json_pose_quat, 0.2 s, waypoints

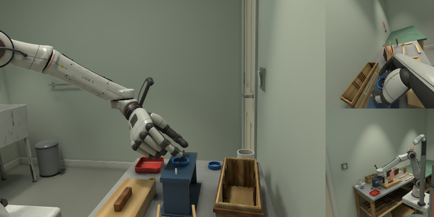R 596 202 978, 81 -2 -59, -3 -100 -1, 40, tips 21 24 177, 21 109 178, 9 62 105, -14 57 93, -31 55 84. Camera 685 -520 1245, -18 96 -19, 98 17 -6
{"arm": {"position": [0.596, 0.202, 0.978], "rotation": [0.004, 0.890, -0.015, 0.455], "gripper": 0.040, "thumb": [0.021, 0.024, 0.177], "index": [0.021, 0.109, 0.178], "middle": [0.009, 0.062, 0.105], "ring": [-0.014, 0.057, 0.093], "little": [-0.031, 0.055, 0.084]}}

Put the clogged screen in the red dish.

{"arm": {"position": [0.589, 0.188, 0.965], "rotation": [0.013, 0.892, -0.023, 0.452], "gripper": 0.039, "thumb": [0.021, 0.026, 0.177], "index": [0.021, 0.108, 0.178], "middle": [0.009, 0.062, 0.104], "ring": [-0.014, 0.057, 0.094], "little": [-0.030, 0.056, 0.084]}}
